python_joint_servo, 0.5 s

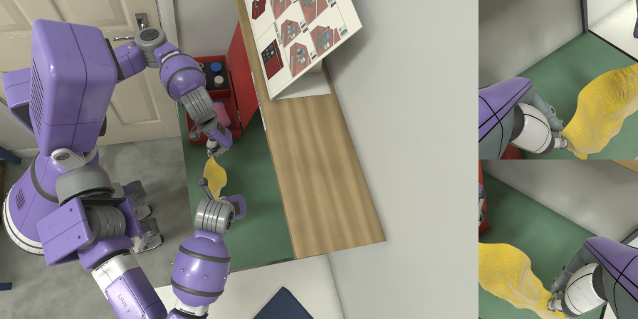R joints 145 84 -97 134 96 -84 66, 367 -245 273, -27 27 -92, 94 -14 -31, 0, tips 15 40 125, 21 54 126, 3 52 128, -13 47 121. L joints 114 19 -74 109 79 -87 67, 414 -79 245, -36 -6 -93, -85 44 30, 0, tips 15 -44 124, 22 -51 126, 6 -48 125, -13 -47 121. Torso joints 422. Base. Camera 259 -389 1113, 24 28 -93, 89 -43 11
right.servo_j([2.530, 1.464, -1.696, 2.338, 1.672, -1.460, 1.146])
right.gripper.move(0.000)
right.move_thumb(0.015, 0.040, 0.125)
right.move_index(0.021, 0.054, 0.126)
right.move_middle(0.003, 0.052, 0.128)
right.move_ring(-0.013, 0.047, 0.121)
left.servo_j([1.985, 0.335, -1.286, 1.902, 1.387, -1.515, 1.169])
left.gripper.move(0.000)
left.move_thumb(0.015, -0.044, 0.124)
left.move_index(0.022, -0.051, 0.126)
left.move_middle(0.006, -0.048, 0.125)
left.move_ring(-0.013, -0.047, 0.121)
torso.move(0.422)
base.move(0.000, 0.000, 0.000)

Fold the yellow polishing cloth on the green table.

right.servo_j([2.477, 1.424, -1.703, 2.276, 1.755, -1.436, 0.848])
right.move_thumb(0.021, 0.082, 0.101)
right.move_index(0.019, 0.026, 0.113)
right.move_middle(0.006, 0.035, 0.118)
left.servo_j([2.052, 0.293, -1.304, 1.826, 1.497, -1.577, 0.942])
left.move_thumb(0.021, -0.082, 0.101)
left.move_index(0.018, -0.025, 0.113)
left.move_middle(0.005, -0.037, 0.119)
torso.move(0.421)
